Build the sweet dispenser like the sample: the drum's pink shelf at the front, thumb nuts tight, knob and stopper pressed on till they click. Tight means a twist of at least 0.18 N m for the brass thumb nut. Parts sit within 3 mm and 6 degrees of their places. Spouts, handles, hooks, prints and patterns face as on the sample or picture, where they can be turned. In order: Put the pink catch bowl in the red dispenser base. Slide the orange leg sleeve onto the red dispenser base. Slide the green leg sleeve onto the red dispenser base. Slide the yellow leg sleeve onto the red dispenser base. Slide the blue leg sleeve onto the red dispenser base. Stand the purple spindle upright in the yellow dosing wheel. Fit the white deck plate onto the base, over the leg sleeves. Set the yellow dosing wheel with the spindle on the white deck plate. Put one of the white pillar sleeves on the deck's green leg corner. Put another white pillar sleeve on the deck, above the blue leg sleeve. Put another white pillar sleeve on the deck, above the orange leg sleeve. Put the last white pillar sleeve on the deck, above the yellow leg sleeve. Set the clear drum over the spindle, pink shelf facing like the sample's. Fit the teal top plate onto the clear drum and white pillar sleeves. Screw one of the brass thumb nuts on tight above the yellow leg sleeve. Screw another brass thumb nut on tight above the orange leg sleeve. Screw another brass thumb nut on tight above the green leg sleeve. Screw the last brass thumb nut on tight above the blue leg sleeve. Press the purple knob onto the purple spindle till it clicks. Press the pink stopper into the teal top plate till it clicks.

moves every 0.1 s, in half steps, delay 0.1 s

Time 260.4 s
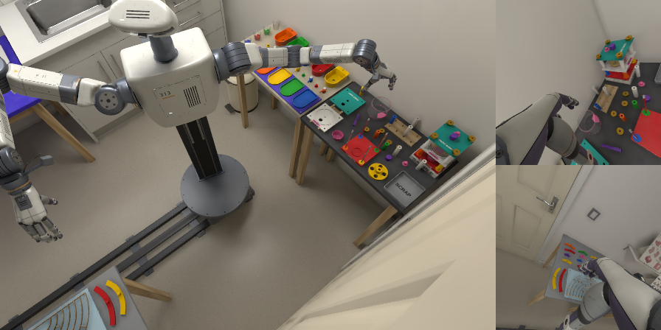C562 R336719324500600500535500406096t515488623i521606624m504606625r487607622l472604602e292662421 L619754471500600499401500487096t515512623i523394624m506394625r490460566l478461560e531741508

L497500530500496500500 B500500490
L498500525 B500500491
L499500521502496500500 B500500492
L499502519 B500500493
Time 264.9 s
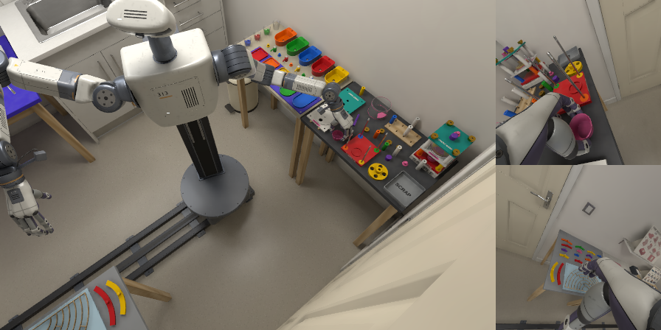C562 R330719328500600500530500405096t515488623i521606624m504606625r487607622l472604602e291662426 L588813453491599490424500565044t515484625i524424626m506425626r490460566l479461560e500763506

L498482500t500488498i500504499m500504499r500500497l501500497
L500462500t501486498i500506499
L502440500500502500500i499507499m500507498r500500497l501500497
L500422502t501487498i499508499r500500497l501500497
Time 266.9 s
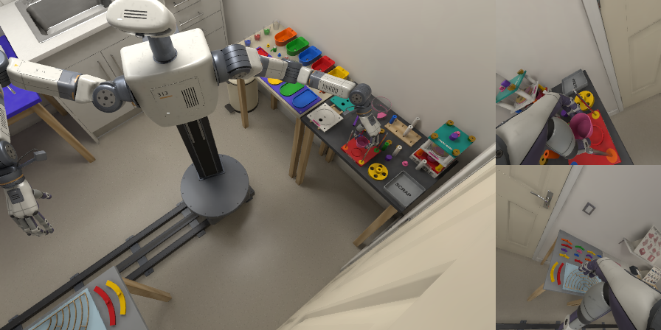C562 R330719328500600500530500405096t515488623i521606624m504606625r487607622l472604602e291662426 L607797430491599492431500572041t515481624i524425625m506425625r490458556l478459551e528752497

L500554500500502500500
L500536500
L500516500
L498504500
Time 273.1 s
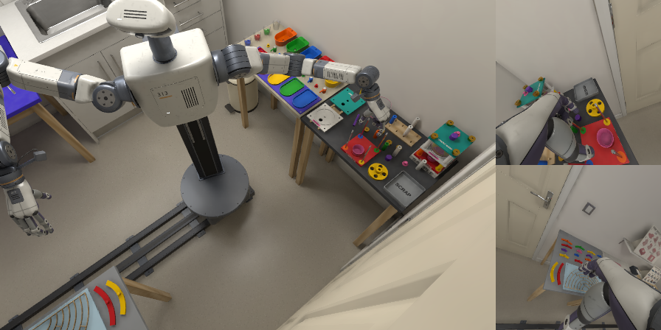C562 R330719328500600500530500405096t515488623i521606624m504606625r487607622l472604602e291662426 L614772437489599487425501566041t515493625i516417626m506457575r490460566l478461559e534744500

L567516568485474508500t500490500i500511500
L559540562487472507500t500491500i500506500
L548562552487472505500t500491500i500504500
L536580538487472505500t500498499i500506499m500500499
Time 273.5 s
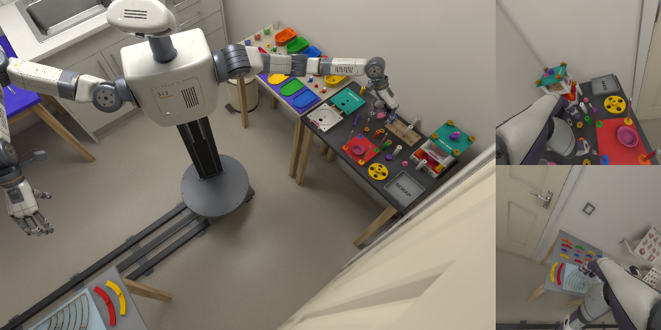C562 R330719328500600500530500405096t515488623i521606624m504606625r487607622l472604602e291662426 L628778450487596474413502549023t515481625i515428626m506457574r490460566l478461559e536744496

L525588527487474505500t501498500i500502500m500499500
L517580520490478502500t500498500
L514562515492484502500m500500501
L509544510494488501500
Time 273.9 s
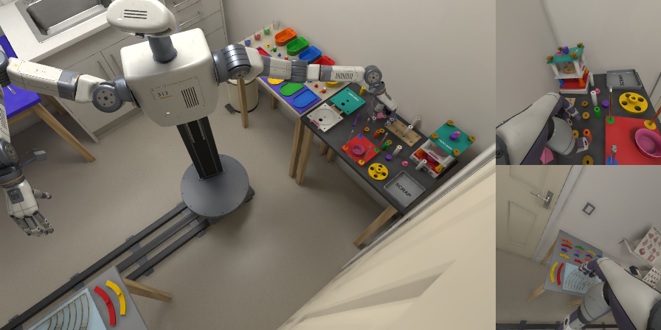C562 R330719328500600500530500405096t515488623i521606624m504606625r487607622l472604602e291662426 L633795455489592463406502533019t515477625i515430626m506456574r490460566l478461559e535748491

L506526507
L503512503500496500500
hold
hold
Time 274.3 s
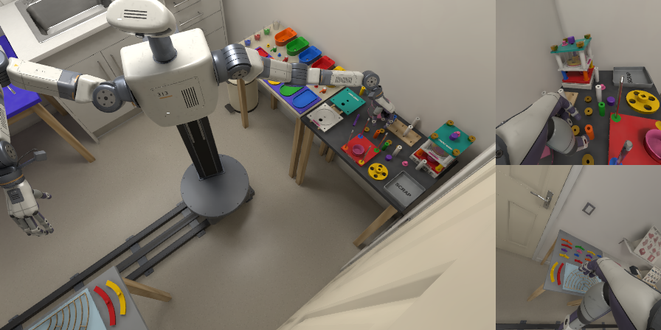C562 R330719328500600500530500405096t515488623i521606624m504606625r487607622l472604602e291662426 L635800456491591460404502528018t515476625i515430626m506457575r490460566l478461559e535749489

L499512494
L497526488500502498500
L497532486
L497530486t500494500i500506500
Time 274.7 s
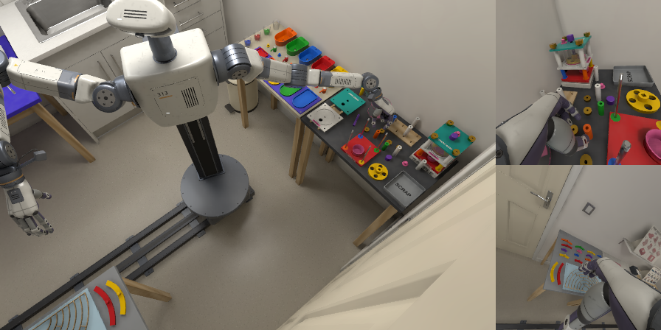C562 R330719328500600500530500405096t515488623i521606624m504606625r487607622l472604602e291662426 L634803455491591460404503529018t515476625i515430626m506457575r490460566l478461559e535751487

L498522490
L499514494t500494500i500506500
L500506498t500494500i500506500
L500504498t500494500i500506500
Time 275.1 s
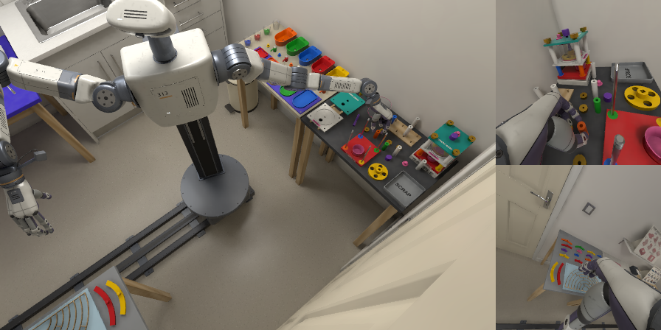C562 R330719328500600500530500405096t515488623i521606624m504606625r487607622l472604602e291662426 L634808453491591460404503529008t515470625i515436626m506457575r490460566l478461559e535751485

Lt500494500i501507500
Lt500496498i501505498m500500499
Lt500492497i501509497m500500497r500500498l501499499
Lt501487495i502512495r500500497l501499497
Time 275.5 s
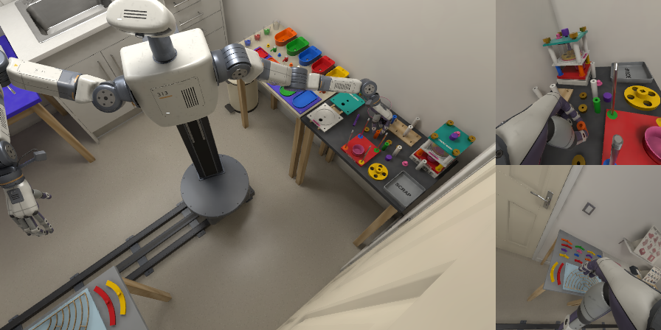C562 R330719328500600500530500405096t515488623i521606624m504606625r487607622l472604602e291662426 L634808453491591460404503529005t515468625i516440626m506457574r490460566l478461559e535751485

L500498500m500500497
L500480500t501487496i502512496m500500497r500500497l501500498
L498460500m500500497r500500497l500500498
L491438498500502500500m500500497l500500498
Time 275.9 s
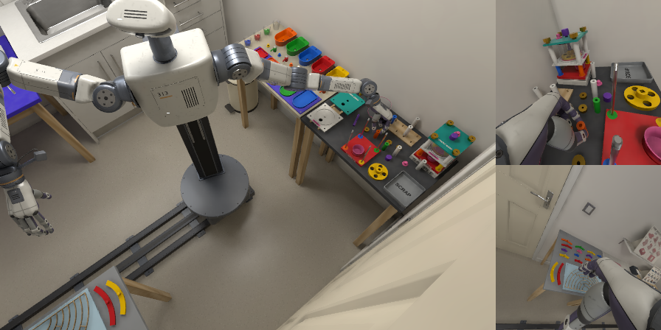C562 R330719328500600500530500405096t515488623i521606624m504606625r487607622l472604602e291662426 L634805453491591460404503529004t515467624i516440625m506456570r490460562l479460556e535751487

L484420494m500500497r500500497l500500498
L479408491500504500500
L474400488500506500500m500500497r500499497l500499498e490482542
L474400488
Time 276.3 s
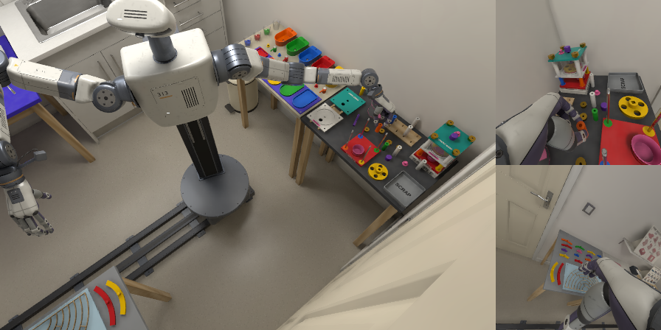C562 R330719328500600500530500405096t515488623i521606624m504606625r487607622l472604602e291662426 L630788451490592461405503531004t515467624i516440626m506456567r490460559l479460554e532749496

L470400487499504502500m500500497l500499498
L456416482499506502500r500499498
L440430474500506500500
L421458466500506500500m500499498r499499499l500499499
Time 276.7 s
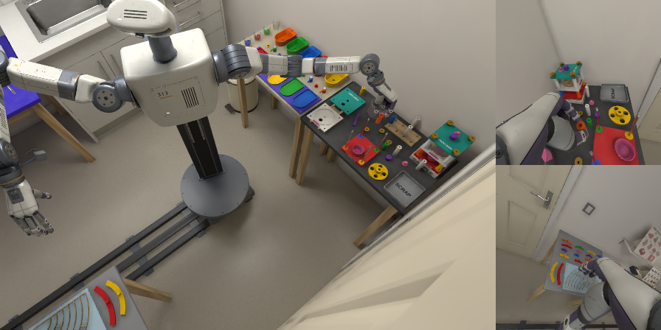C562 R330719328500600500530500405096t515488623i521606624m504606625r487607622l472604602e291662426 L619766447489592461406503535004t515467624i516440626m506456564r490458556l478459551e529747502

L410482461500506500500
L410498463499506502500
L417502465
L440508474498504500500
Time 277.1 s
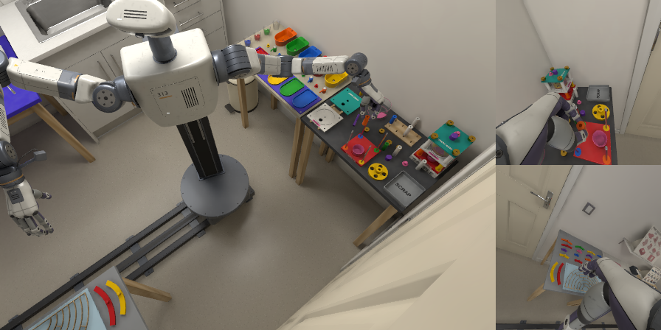C562 R330719328500600500530500405096t515488623i521606624m504606625r487607622l472604602e291662426 L602763440488592462407503538004t515467624i516440626m506455562r490458556l478458551e519753506

L461512483
L482510492
L495504497
hold
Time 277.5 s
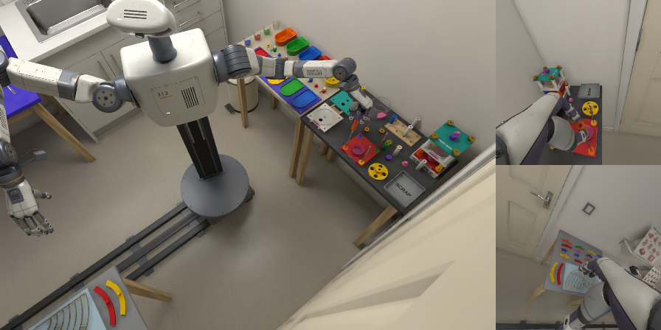C562 R330719328500600500530500405096t515488623i521606624m504606625r487607622l472604602e291662426 L595765437487591461408503539004t515467624i516440626m506455562r490458556l478458551e515755506

hold
L502502500499500502500
L504504499498500507500
L504508499
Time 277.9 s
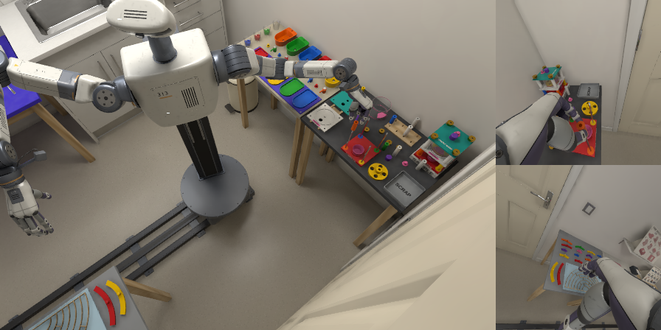C562 R330719328500600500530500405096t515488623i521606624m504606625r487607622l472604602e291662426 L595766437485591460408502539004t515467624i516440626m506455562r490458556l478458551e516755506

L502510500499500502500
L500510500
L500510500e497498505
L500512500
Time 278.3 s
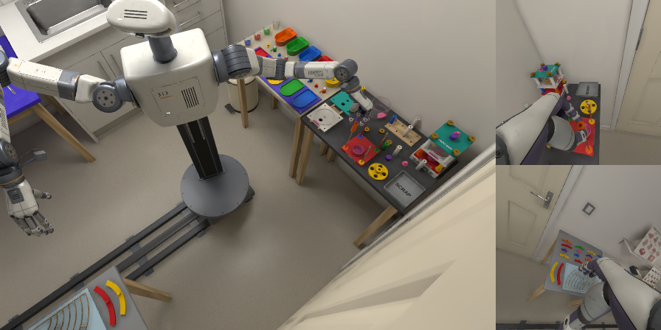C562 R330719328500600500530500405096t515488623i521606624m504606625r487607622l472604602e291662426 L595768437484590460408501539004t515467624i516440626m506455562r490458556l478458551e515755506

L500512500
L500500500
hold
hold
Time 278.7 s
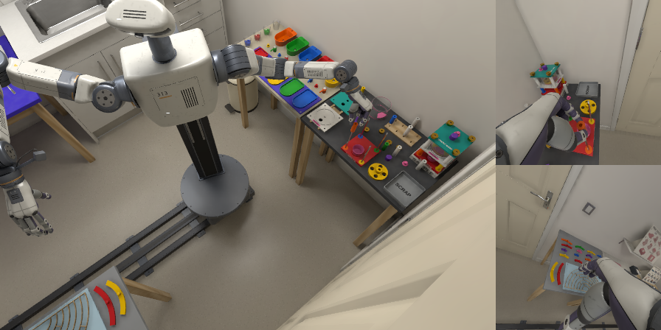C562 R330719328500600500530500405096t515488623i521606624m504606625r487607622l472604602e291662426 L595768437484590460408501539004t516467624i516440626m506455562r490458556l478458551e515755506

hold
hold
hold
L500498502
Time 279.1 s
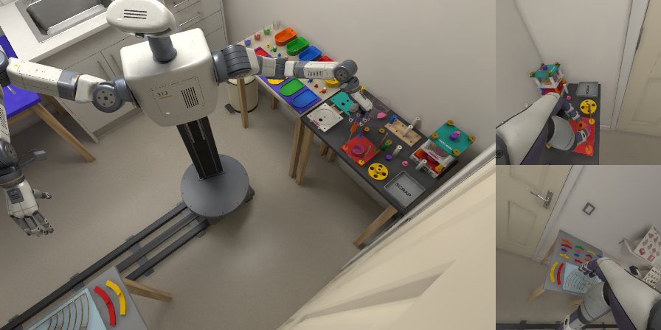C562 R330719328500600500530500405096t515488623i521606624m504606625r487607622l472604602e291662426 L595768437484590460408501539004t516467624i516440626m506455562r490458556l478458551e515755506

L500496502
L500494502500500498500
L500494500
L500496500
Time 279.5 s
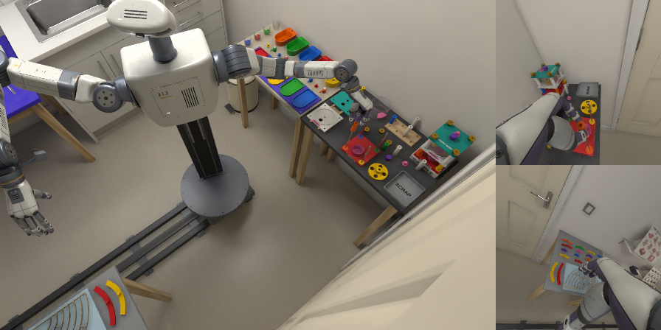C562 R330719328500600500530500405096t515488623i521606624m504606625r487607622l472604602e291662426 L595767437485590460408502539004t516467624i516440626m506455562r490458556l478458551e515755506

hold
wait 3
L502500500
L502502500
L502506500
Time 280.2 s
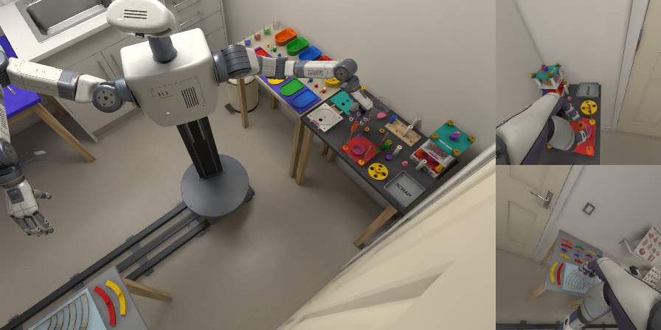C562 R330719328500600500530500405096t515488623i521606624m504606625r487607622l472604602e291662426 L596767437485590460408502539004t516467624i516440626m506455562r490458556l478458551e516755506

L500508500
L500510500
L500510500
L500508500
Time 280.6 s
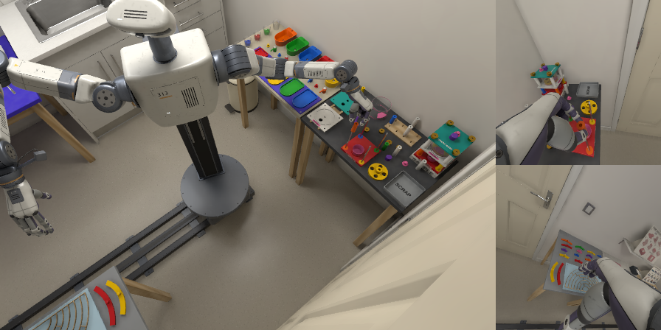C562 R330719328500600500530500405096t515488623i521606624m504606625r487607622l472604602e291662426 L596769437485590460408502539004t516467624i516440626m506455562r490458556l478458551e515756506

L498506500
hold
hold
Lt500488497i502513496r500499500
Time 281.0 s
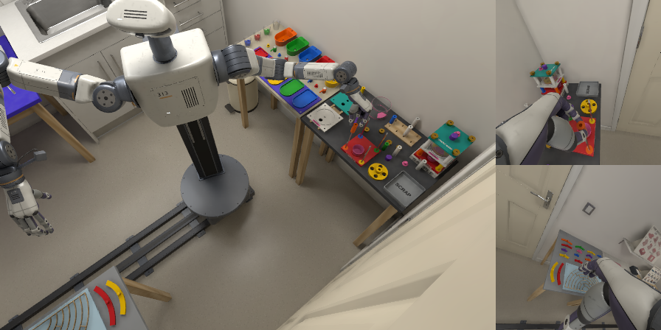C562 R330719328500600500530500405096t515488623i521606624m504606625r487607622l472604602e291662426 L596770437485590460408502539004t516467624i516440626m506455562r490458556l478458551e515756506

hold
L500510500
L500526500
L500542500
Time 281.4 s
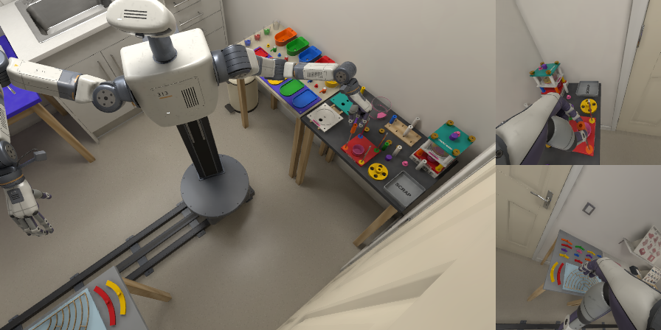C562 R330719328500600500530500405096t515488623i521606624m504606625r487607622l472604602e291662426 L596772437485590460408501539004t515467625i516440626m506455562r490457556l478458551e514757506

L502554500
L500562500
L500564500
L500564500
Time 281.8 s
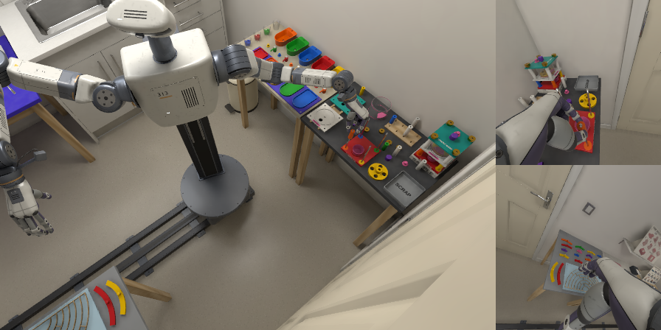C562 R330719328500600500530500405096t515488623i521606624m504606625r487607622l472604602e291662426 L596787437484590460408502539004t515467625i516441626m506455562r490457556l478458551e510760504

L500564500
L500562500
L500558500
L500548500
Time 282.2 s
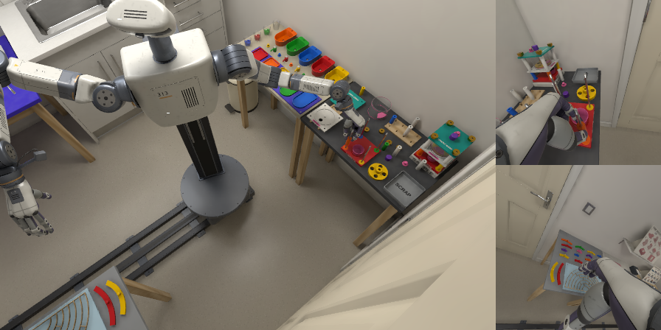C562 R330719328500600500530500405096t515488623i521606624m504606625r487607622l472604602e291662426 L596800437484590460408501539004t515467625i516441626m506455562r490457556l478458551e507763501

L500534500
L500520500t501494498i501506498
L500510500t500499500i500500501
Lt500502500i500498500
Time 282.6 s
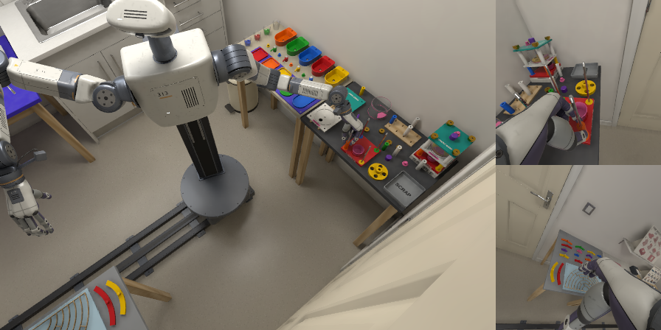C562 R330719328500600500530500405096t515488623i521606624m504606625r487607622l472604602e291662426 L596804437485590460408502539006t515468625i516440626m506455562r490457556l478458551e506765500

Lt500504500i500496500
Lt500508500i499492499m500500502r500501502l500501501
Lm500501507r500501504l501503503
Lt500503500m500501505l500501504
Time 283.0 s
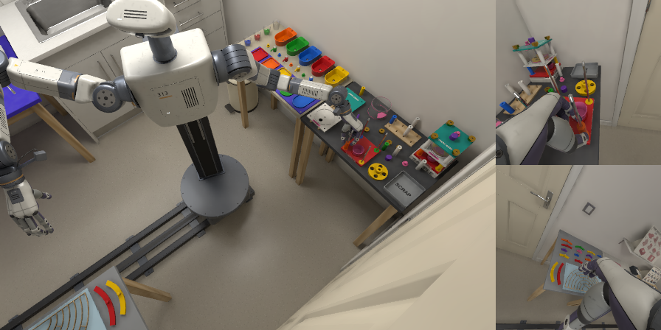C562 R330719328500600500530500405096t515488623i521606624m504606625r487607622l472604602e291662426 L596804437485590460408502539016t515475625i515433626m506456565r490458558l478459552e506765500

Li500499500m500501507r500501506l500501503
L498490500m500500505l500499504
L500470500m500500505r500501505l501501504
L500444500r500500502l501501504
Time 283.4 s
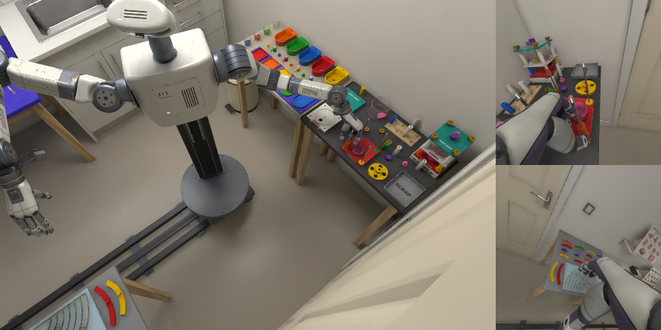C562 R330719328500600500530500405096t515488623i521606624m504606625r487607622l472604602e291662426 L596801437485590460408502539016t515475625i515431626m507457572r490459564l478460557e507764501

L500422500m500500502r500500502
L500406500
L500396500
L513406501499498502500t500501500i500499500
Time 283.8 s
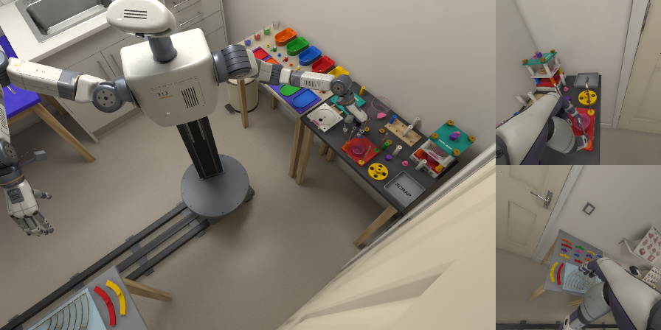C562 R330719328500600500530500405096t515488623i521606624m504606625r487607622l472604602e291662426 L596781437485590460408502539016t515475625i515431626m507457574r490460566l479461560e511759505

L534426504497494503500
L562458507494488501500
L587494509492484502500
L604514511492482502500
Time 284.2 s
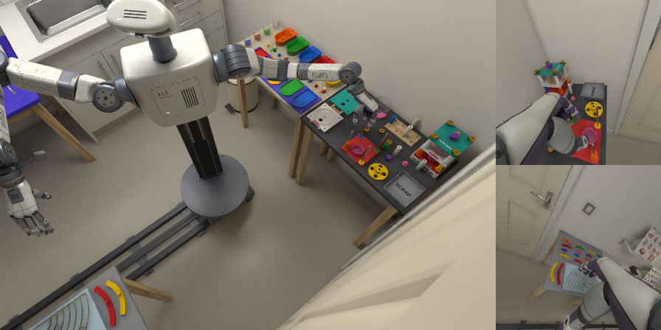C562 R330719328500600500530500405096t515488623i521606624m504606625r487607622l472604602e291662426 L611772438487588454404501529018t515476625i515430626m507457574r490460566l479461560e521755502

L608522510492482500500
L606526511492482500500
L602530512492482500500
L589548509494482500500
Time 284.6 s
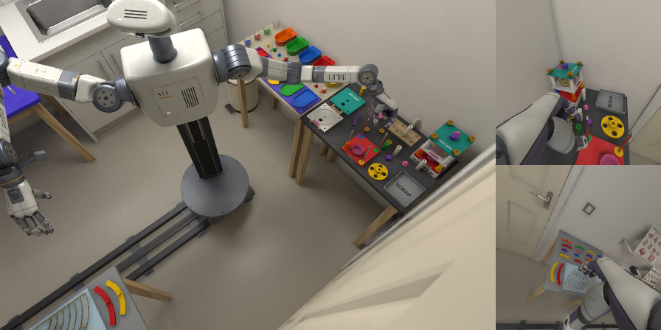C562 R330719328500600500530500405096t515488623i521606624m504606625r487607622l472604602e291662426 L631776440491585448402502519018t515476625i515430626m507457574r490460566l479461560e533750492

L564576507494484500500
L534592504496488499500
L513592501498492499500
L500576500500494498500
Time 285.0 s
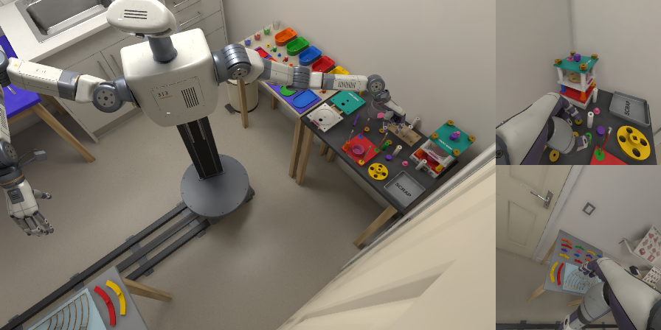C562 R330719328500600500530500405096t515488623i521606624m504606625r487607622l472604602e291662426 L640794441496583444401502510018t515476625i515430626m507457574r490460566l479461560e537751482

L498552500
L500530500
L500512500
hold
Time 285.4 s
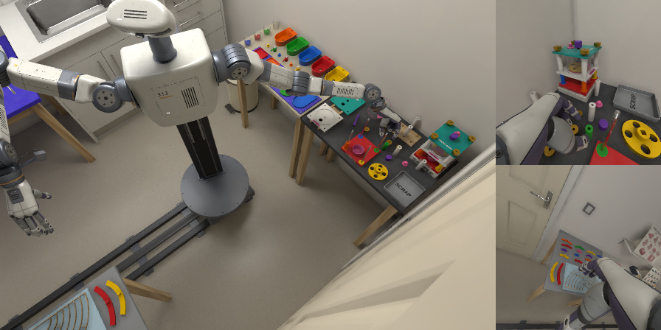C562 R330719328500600500530500405096t515488623i521606624m504606625r487607622l472604602e291662426 L640801441497583444400502508018t515476625i515430626m507457574r490460566l479461560e537752480

hold
L498512492
L498524484
L499528480
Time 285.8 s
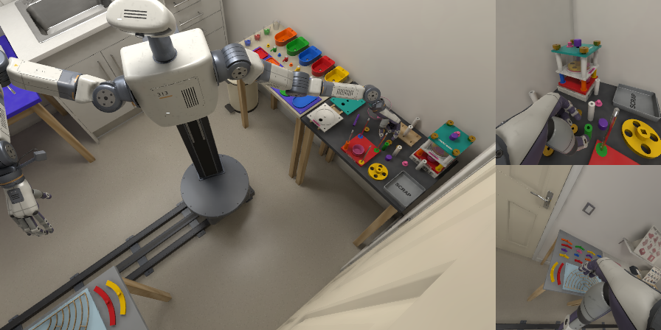C562 R330719328500600500530500405096t515488623i521606624m504606625r487607622l472604602e291662426 L640804439497583444400502508018t515476625i515430626m507457574r490460566l479461560e537753478

L499526482t500493500i500506500
L501520487
L500512492t500493500i500506500
L499506496t500494500i500506500
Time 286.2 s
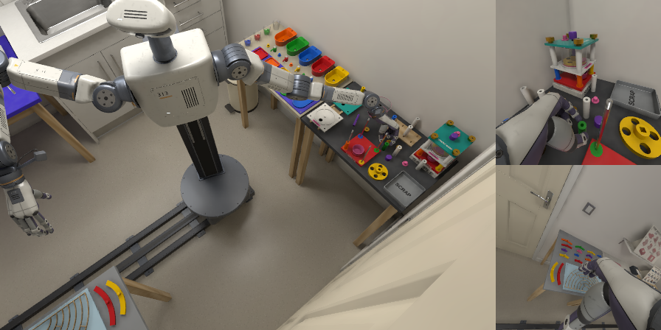C562 R330719328500600500530500405096t515488623i521606624m504606625r487607622l472604602e291662426 L640808436497583444400502508008t515470625i515436626m507457574r490460566l479461560e538753475

L500502498t500494500i500506500
Lt500498499i500503499
Lt500494498i501506498r500500499
Lt501490496i502510496m500500497r500500497l500500498
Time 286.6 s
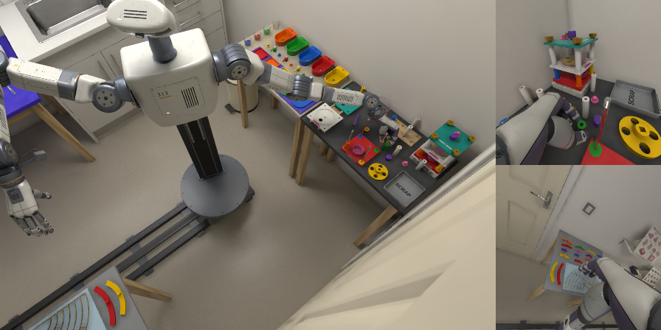C562 R330719328500600500530500405096t515488623i521606624m504606625r487607622l472604602e291662426 L640808436497583444400502508005t515467625i515439626m507457574r490459566l479461559e538753475

Lt501487496i502512496l501500497
L500496500m500500497r500500497
L500480500m500500497r500500497l501499497
L500460500m500500497r500500497
